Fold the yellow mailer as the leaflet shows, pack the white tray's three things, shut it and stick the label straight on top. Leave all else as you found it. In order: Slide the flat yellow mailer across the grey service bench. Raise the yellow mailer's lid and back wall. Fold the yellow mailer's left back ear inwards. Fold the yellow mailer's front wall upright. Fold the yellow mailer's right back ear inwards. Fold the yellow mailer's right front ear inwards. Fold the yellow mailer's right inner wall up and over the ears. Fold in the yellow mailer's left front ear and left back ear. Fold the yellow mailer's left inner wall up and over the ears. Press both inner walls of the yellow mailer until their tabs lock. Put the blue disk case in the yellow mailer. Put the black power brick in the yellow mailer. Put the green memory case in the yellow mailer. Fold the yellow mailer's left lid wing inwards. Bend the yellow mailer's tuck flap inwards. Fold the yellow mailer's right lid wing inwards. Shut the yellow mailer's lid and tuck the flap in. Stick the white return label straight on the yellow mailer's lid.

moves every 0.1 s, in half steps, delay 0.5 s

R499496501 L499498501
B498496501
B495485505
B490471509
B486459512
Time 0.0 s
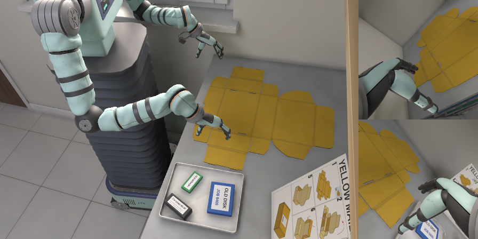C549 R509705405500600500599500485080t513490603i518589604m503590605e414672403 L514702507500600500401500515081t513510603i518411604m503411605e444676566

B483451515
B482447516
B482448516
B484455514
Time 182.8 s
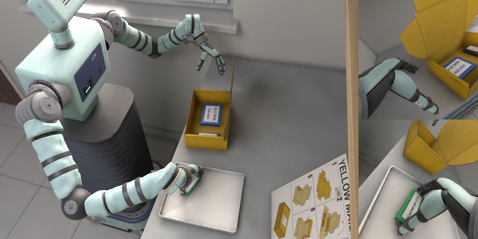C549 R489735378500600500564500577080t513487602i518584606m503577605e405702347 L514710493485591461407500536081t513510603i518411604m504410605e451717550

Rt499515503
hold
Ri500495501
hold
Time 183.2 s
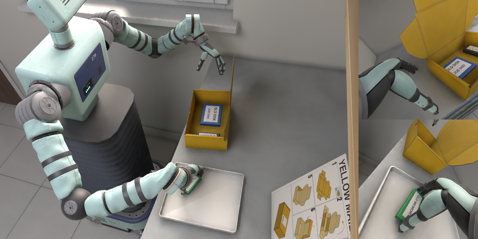C549 R489734378500600500564500577075t513493604i518581607m503579605e405702347 L514710493485591461407500536081t513510603i518411604m504410605e451717550

R499484499
R499458499
R499436504500506500500
R502424513500518500500
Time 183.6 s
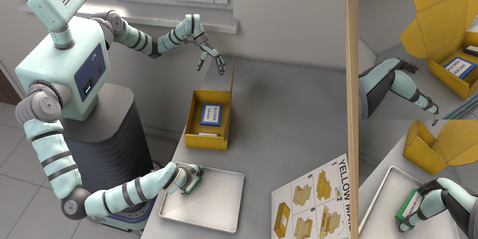C549 R489734378500600500564500577074t513492604i518579607m503578605e405702347 L514710493485591461407500536081t513510603i518411604m504410605e451717550

R504430520500528500500
R504450523500532500500e508486497
R507468522501536499500
R508476524501536499500
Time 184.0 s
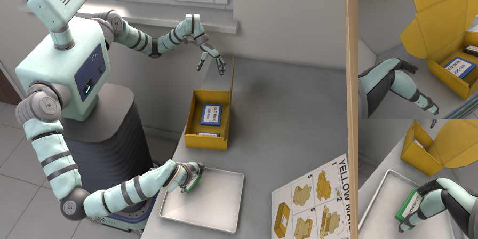C549 R489727378500600500565500576074t513492604i518579607m503578605e406698344 L514710493485591461407500536081t513510603i518411604m504410605e451717550

R508478527500536500500
R507480531500538500500
R510482539500538500500
R515482549501536499500
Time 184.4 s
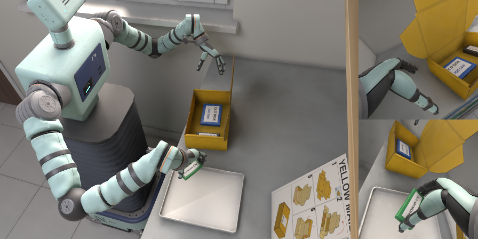C549 R490716382500600500581500558074t513492604i518579607m503578605e407693343 L514710493485591461407500536081t513510603i518411604m504410605e451717550

R520486567501534499500
R526490584500532500500e570502554
R531494596500530500500t499515503e579504568
R532496601501530499500e577500576
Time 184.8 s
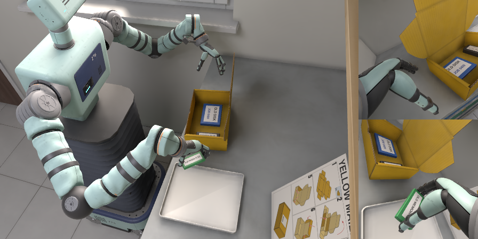C549 R493712389500600499595500533074t513492604i518579607m503578605e412691344 L514710493485591461407500536081t513510603i518411604m504410605e451717550

R532496601501528499500e573496584
R531494599501526499500
R526496590500524500500
R521496571500520500500
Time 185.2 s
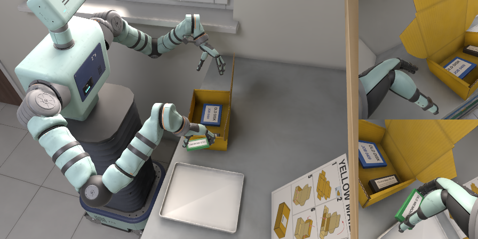C549 R499710407500600499600500508074t513492604i518579607m503578605e427691355 L514710493485591461407500536081t513510603i518411604m504410605e451717550

R513496548501512499500
R502498518501506499500
R497498500
hold
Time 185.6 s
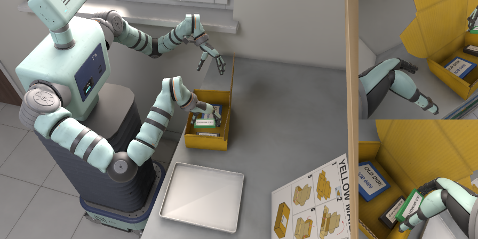C549 R506710428500600499599500488074t513492604i518579607m503578605e441689373 L514710493485591461407500536081t513510603i518411604m504410605e451717550

hold
hold
hold
L499498499 B500499501
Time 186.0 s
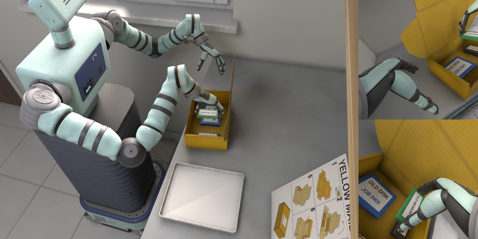C549 R508710435500600500598500482074t513492604i518579607m503578605e444688380 L514710493485591461407500536081t513510603i518411604m504410605e451717550

R496496499500502500500 L500496497500502500500 B501496504
L503496497500504500500 B502493507
R496496496501504499500t498514503m501490500 L504496496500504500500 B502491510
R494498497501506499500 L504496496500504500500 B502489512
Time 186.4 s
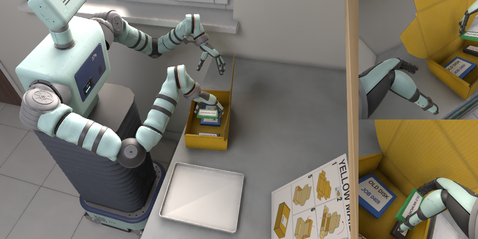C549 R508710435500600500598500482074t513492604i518579607m503578605e444688380 L514710493485591461407500536081t513510603i518411604m504410605e451717550

R492496500500506500500 L504496498500506500500 B503488513
R492496500500506500500 L506496500501506499500 B504487514
R494498500500506500500 L507496498501506499500 B504486515
R496498499500506500500 L507498498500506500500 B503486516
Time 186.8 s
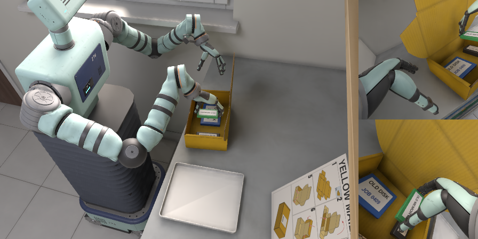C549 R508710434500600500598500482074t512492604i518579607m503578605e446689379 L514710493485590460407500536081t513510603i518411604m504410605e450717549

R493496499500506500500 L506496497500506500500e508500488 B503486515
R492496500500506500500t501514503 L504494498500506500500 B503487514
R493496499500506500500 L504496498500504500500 B503489513
L503498500500504500500 B503491510
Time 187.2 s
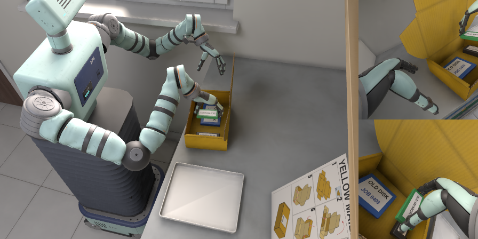C549 R508710434500600500598500482074t511492604i518579607m504578606e449689376 L514710493485591461407500536081t513510603i518411604m504410605e447716545

R496496502500502500500 L503498500 B502493508
R496498502500502500500 B501495505
L497496500
hold
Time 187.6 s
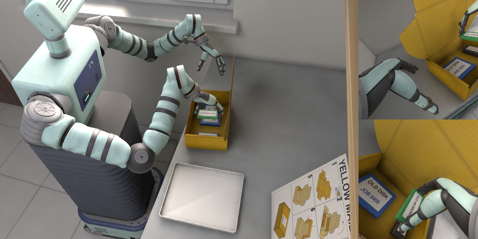C549 R508710434500600500598500481074t512492604i518579607m504578606e453689375 L514710492485591461407500536081t513510603i518411604m504410605e445715541

hold
R499496499
hold
hold
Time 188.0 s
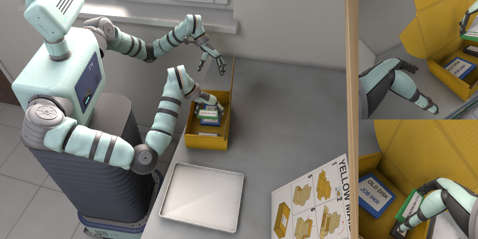C549 R508710434500600500598500482074t513492604i518579607m504578606e454689374 L514710492485591461407500536081t513510603i518411604m504410605e444715540

hold
hold
hold
R497520500 L513498495497498500500t500496501i500504501m499505500
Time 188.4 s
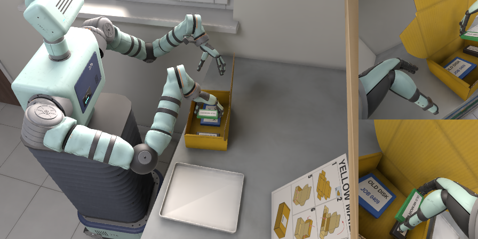C549 R508710434500600500598500482074t513492604i518579607m504578606e454689374 L514710493485591460407500536081t513510603i518411604m504410605e444715540

R497544503 L531500493493496502500t500490501i500510501m499510500
R497562500 L551502490492496503500t500489501i500512501m500512500
R499572499 L567502483490494502500t500489500i500511500m500512500e542492457
R499570499 L576504480489494503500t500492501i500504501m500502500e549488447
R496560499 L581504477489494503500t499500500i501500500m500501500
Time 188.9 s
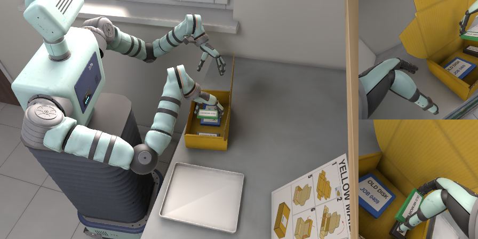C549 R508711434500600500598500482074t513492604i518579607m504578606e453690374 L514710492485590460407500536081t513510603i518411604m504410605e445715539

R496544499 L585504478490492502500t500499500i500500499m500501500
R497526497 L583502476487494502500t500486499i500509500m500507500
R497510497 L561498469483502503500t500501500i500500499m500502500
R499500499 L537494463482512505500t500498500i500503500m500502500
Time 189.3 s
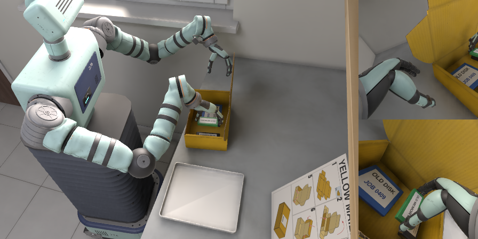C549 R509726435500600500598500482074t513492604i518579607m504578606e450696374 L527711490484587453405500532060t513497605i517425606m503424605e454713531

L514490461480518506500t500505500i500498500m500499500
L498486460479520508500i500499500
L493486461479522508500
L492488465483522506500
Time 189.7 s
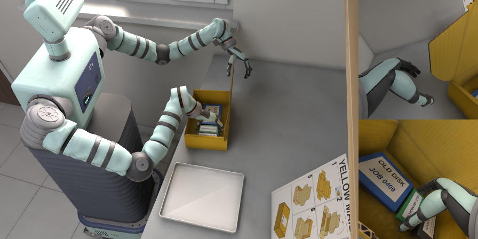C549 R508735434500600500598500482074t513491604i518579607m504578606e448699373 L545713484482581444405499530049t513490605i518429606m503427605e465705522

L493492478490514505500
L495494493496504502500
Rt501514503 L496496499
hold
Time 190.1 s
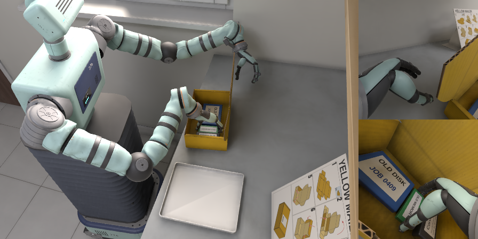C549 R508735435500600500598500482074t513491604i518579607m504578606e448699374 L548711476468570436410499543054t513494605i518427605m503427605e471699516

Rt501510503i499496501m500492500
Rt500503501i500499500m500497500
Rt499500500i500501500m500501500
Rt499500500m500502500
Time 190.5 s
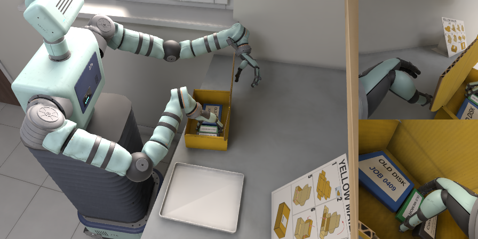C549 R508735435500600500598500482074t513491604i518579607m504578606e448699374 L547710472461565434414500551055t513494605i518427605m503427605e473697514

Rt500499500i500502500m500503500
Rt500499499i500503499m500503500
Rt500496497i500508497m500507500
Rt500497498i500511495m500514498
Ri500512495m500514498
Rt500500501i500507497m500507498
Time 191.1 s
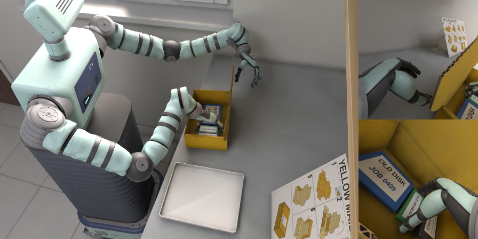C549 R508735435500600500598500482078t512489603i518580607m504580606e448699373 L547710472461565434414500551055t513494605i518427605m503427605e473697514

Rt500502502m500500499
Rm500497500
hold
hold
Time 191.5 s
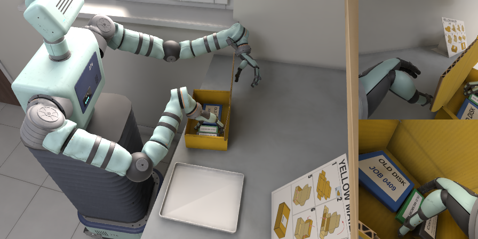C549 R508735434500600500598500482080t512485601i518587605m503592604e448699373 L547710472461565434414500551055t513494605i518427605m503427605e473697514

hold
R496502499
R496506499500500497500 L494496500
R499508499 L476498505493494505500
R499510499 L459498509486490506500
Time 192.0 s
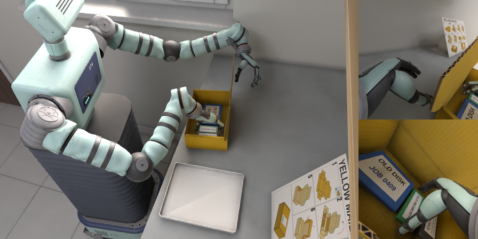C549 R508735434500600500598500482080t512487602i517588605m503592604e448699373 L547710472461565434414500551055t513494605i518427605m503427605e473697514

R496510499500500500500i500504498m500500501 L451500506487484505500e449564510
Rt501501500 L448502498490480505500e441568505
Ri501505497 L450502484490476505500t502504499e439564498
Ri501506497 L458500472487472505500e443558485
Ri501506496 L473496467485470505500t503506499
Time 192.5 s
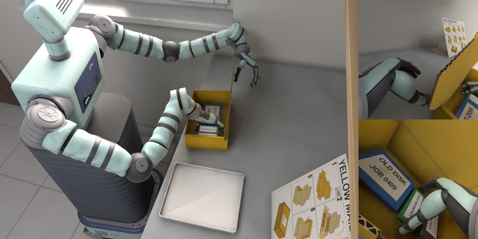C549 R508736434502600500598498482080t512487602i517588605m503591603e448699373 L544710473462562431412500548055t513494605i518427605m503427605e468703517

Rt502502501i500503498m500500502 L487496469485470505500t504506500
Ri500501500 L500496470483468503500t504505500
Rt502502501 L507496471483466503500e467526464
L515498473485466502500t504502501e471520476
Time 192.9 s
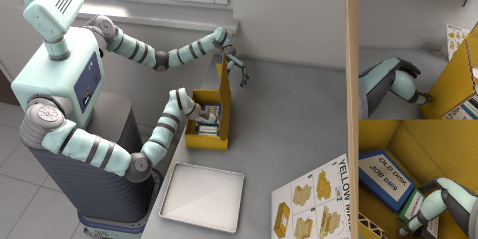C549 R508736435503600499598497482080t512486602i518589604m503592604e448700373 L534710472473555421406501533051t510491604i518427605m503427605e455717516

Rt503502501 L520498475484466499500t504500501e475516480
L523500481486468498500e478512480
L525502485486470498500t503497501e485508481
Rm500499500 L517502488491482498500t502496500e491504486
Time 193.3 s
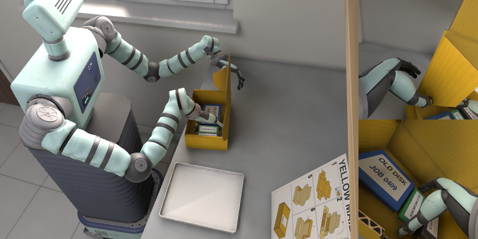C549 R508736435503600499598497482080t512487602i518590604m503592605e448700373 L532710466492544410400500509058t512497604i518427605m503427605e446724509

L505500494499496499500t502495500
Rt502502500 L492496503504510501500t501495500e508494532
L481494512510520501500t500495500e513490556
L477494516513526501500t500495500
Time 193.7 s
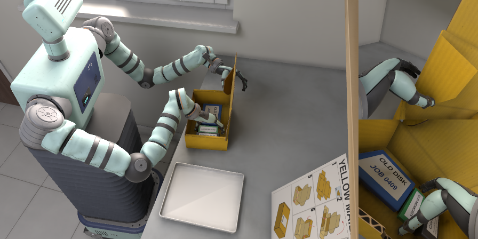C549 R508736435503600499598497482080t513487602i518591603m503592605e448700373 L537709462514533407401500485060t514499604i518427605m503427605e441727506

L477494519514530502500t499495500
L484496520516530501500
L490498523515530498500t499498500
Rm500498501 L491496530515530498500t499499500
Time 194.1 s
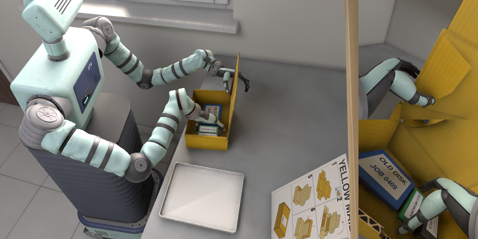C549 R508736434503600499598497482080t513487602i518591603m504592604e448700373 L537710462513533407401500486057t515497604i518427605m503427605e442726512

L491492536515528498500t499501500
Rt502503501 L490488540517524497500t499502500
L490486537514518497500
Rm500498502 L494490521508510500500
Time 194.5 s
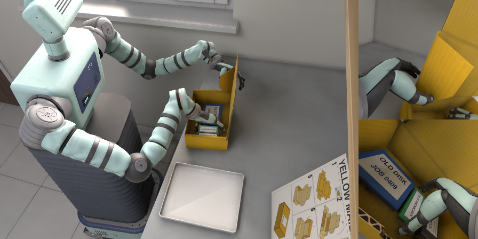C549 R508736435503600499598497482080t513487602i518591603m504593604e448700373 L532709466493543410400500507053t514492604i518427605m503427605e447721522

Rm500497502 L497494506503504500500
hold
Rt502502501
hold
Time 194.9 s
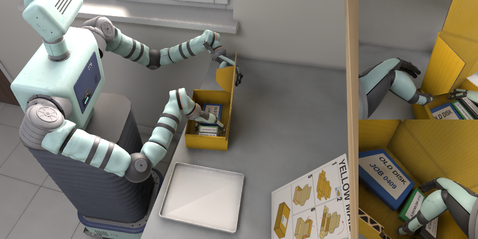C549 R508736435503600499598497482080t513487602i518591603m503592604e448700373 L530708475478554419404501527054t513493604i518427605m503427605e451714531

Rm500497501
R499510499 L501500496
hold
hold
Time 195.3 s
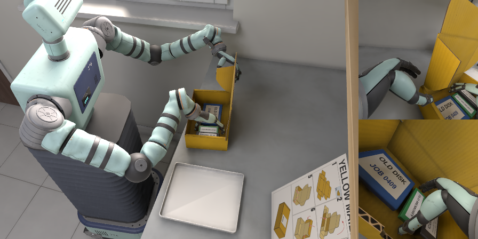C549 R508736435503600499598497482080t513487602i518591603m504592605e448700373 L529708477475556421405500530055t513494604i518427605m503427605e452714532

Lt500501500
Rt502503501
hold
R499496499t502501500i500502499m500500499 Lt500494500i500506500m500506500
R499472499 Lt500488500i500512500m500511500
R499438499m500501499e513476498 L483496506507498495500t500488500i500512500m500512500
R496410499t499498499i500501499m500502499e520466499 L456492522518496489500t500489500i500512500m500512500e470508527
R491398489506496497500t498497499e515468487 L432488535529496483500t500490500i500512500m500512500e455510543
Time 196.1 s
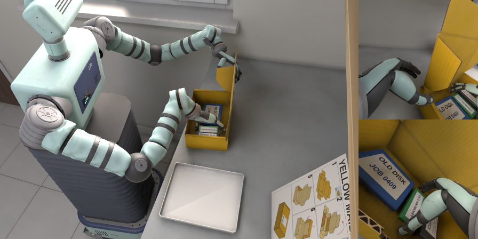C549 R508736435503600499598497482080t513487602i518591603m503592604e448700373 L529708476475556421405500530055t513494604i518427605m503427605e452714532

R488402472512488492500e504474457 L418490541537494480500t500491500i500505500m500506500e444506555
R487416452521482489500m500501500e484486426 L420494527542494479500t500497500i500505500m500505500e448500547
R485438431529474483500 L433500498543496480500t500497500e467498530
R484454420535470480500 L448506468545496481500t500497499i500504499m500503499e492498509
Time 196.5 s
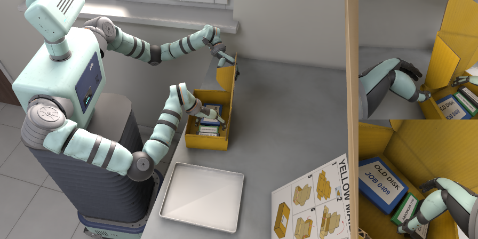C549 R509724434502600500598498482080t515488602i518593602m504592603e450695373 L526708479479562424404502528030t513482605i518440605m503439606e448715535

R484460417536468479500 L458510442545496481500t501489497i500508498m500505498e517500488
R489460424536468479500 L470510423542496479500t500499500i500499500m500500499e535504465
R496462436536468479500 L484512411539498476500i500497501m500499501e546510439
R505462447536468479500 L499514404534498475500i500496501m500498501
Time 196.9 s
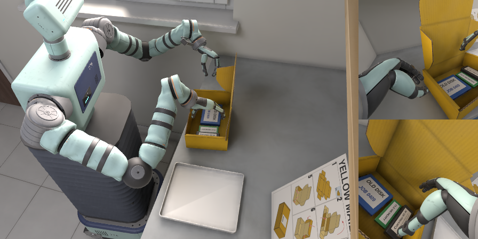C549 R506706426510598516599491495080t513486601i518593602m504594603e446693357 L510708485494584446404509525015t513475605i518448606m503447606e438716545

R514464453536468479500 L509514399529500472500
R521464460537468480500e473516491 L512514399519502474500
R526466466537470480500e493524513 L509516399506502473500
R531466472536470479500e510528531 L509518402496502475500
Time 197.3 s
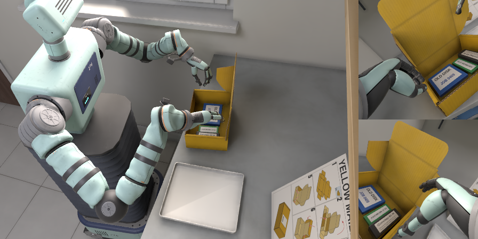C549 R504697410517588544595474514080t513485601i518593602m504594603e429696338 L504712470510596475405517526009t513471604i518450605m503449605e444717537

R533466476536470479500e527528547 L509518402492504476500
R533464482537470477500 L508522406491504478500
R535466486537470477500 L507528416492504479500e510500460
R537472501529474483500 L505534442494504483500e506498476
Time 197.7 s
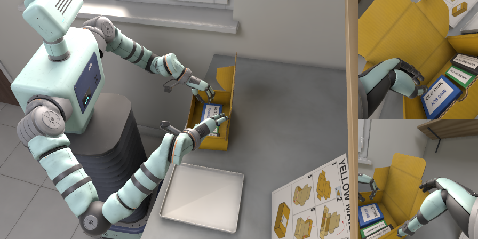C549 R508689402516570570585454527080t513485601i518593602m504594603e423699335 L507715448530595490410532530012t513473604i518448605m503448605e451719520

R534482526517486491500 L502542474e498502496
R524490533 L500538497e495504506
R509494519501500499500 L499524504e497502506
L497510503
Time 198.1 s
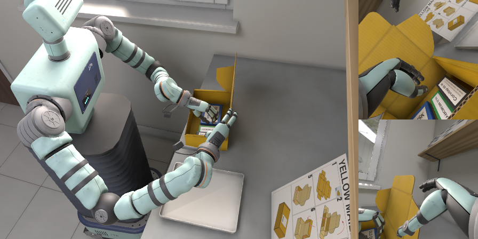C549 R516681397506545589569433529080t513485601i518593602m504594603e431703346 L510720427546588485418548530012t513473604i518448605m503448605e453719509

R497498500 L499508501t499502501
Lt499504501
hold
Lt500507502
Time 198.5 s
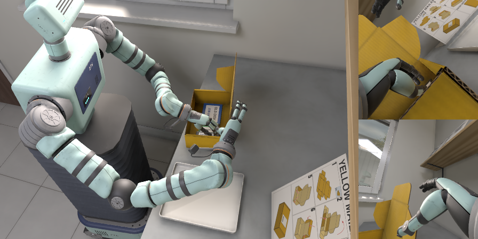C549 R522678402502538593564428528080t513485601i518593602m504594603e438701353 L510728423549586483420552530010t513471604i518448605m503448605e452720508

R499498501 Lt500508502
Lt500509502
R500498500 Lt500510502
hold
R499498501 Lt500511503
